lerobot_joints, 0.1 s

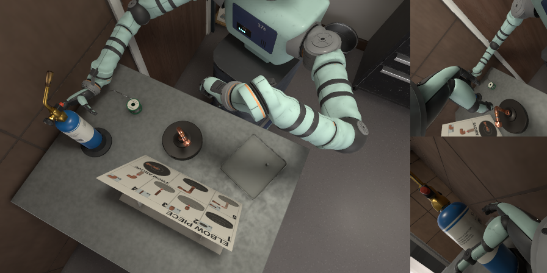R joints 55 50 -42 69 136 6 16, 742 -245 180, 58 81 0, 81 -58 0, 81, tips 13 -26 94, 18 101 97, 3 102 97. L joints 92 66 -42 100 151 -91 5, 443 104 363, 1 -17 -99, -8 98 -17, 30, tips 13 -10 105, 13 -68 105, 5 -36 62. Torso joints 233. Base. Camera 689 314 979, -23 -22 -95, -68 74 -1
{"right_j1.pos": 55.3, "right_j2.pos": 49.9, "right_j3.pos": -41.9, "right_j4.pos": 69.4, "right_j5.pos": 136.5, "right_j6.pos": 6.1, "right_j7.pos": 16.1, "right_grip.pos": 100, "right_thumb_x.pos": 12.6, "right_thumb_y.pos": -25.5, "right_thumb_z.pos": 93.9, "right_index_x.pos": 17.6, "right_index_y.pos": 101.5, "right_index_z.pos": 96.9, "right_middle_x.pos": 3.4, "right_middle_y.pos": 102.2, "right_middle_z.pos": 97.3, "left_j1.pos": 92.2, "left_j2.pos": 66.0, "left_j3.pos": -42.1, "left_j4.pos": 99.9, "left_j5.pos": 151.0, "left_j6.pos": -90.6, "left_j7.pos": 4.8, "left_grip.pos": 37, "left_thumb_x.pos": 12.7, "left_thumb_y.pos": -9.6, "left_thumb_z.pos": 104.7, "left_index_x.pos": 12.5, "left_index_y.pos": -68.3, "left_index_z.pos": 105.4, "left_middle_x.pos": 5.4, "left_middle_y.pos": -36.5, "left_middle_z.pos": 62.4, "t1.pos": 232.9, "forward.pos": 0.0, "left.pos": 0.0, "turn_left.pos": 0.0}

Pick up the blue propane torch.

{"right_j1.pos": 55.4, "right_j2.pos": 42.5, "right_j3.pos": -31.0, "right_j4.pos": 59.7, "right_j5.pos": 135.1, "right_j6.pos": -11.4, "right_j7.pos": 16.4, "right_grip.pos": 100, "right_thumb_x.pos": 12.6, "right_thumb_y.pos": -23.6, "right_thumb_z.pos": 95.9, "right_index_x.pos": 17.7, "right_index_y.pos": 101.3, "right_index_z.pos": 97.1, "right_middle_x.pos": 3.4, "right_middle_y.pos": 101.5, "right_middle_z.pos": 98.4, "left_j1.pos": 92.1, "left_j2.pos": 66.0, "left_j3.pos": -42.1, "left_j4.pos": 99.9, "left_j5.pos": 151.0, "left_j6.pos": -90.5, "left_j7.pos": 4.8, "left_grip.pos": 38, "left_thumb_x.pos": 12.8, "left_thumb_y.pos": -9.6, "left_thumb_z.pos": 104.7, "left_index_x.pos": 12.5, "left_index_y.pos": -68.4, "left_index_z.pos": 105.4, "left_middle_x.pos": 5.4, "left_middle_y.pos": -37.0, "left_middle_z.pos": 61.8, "t1.pos": 232.9, "forward.pos": 0.0, "left.pos": 0.0, "turn_left.pos": 0.0}
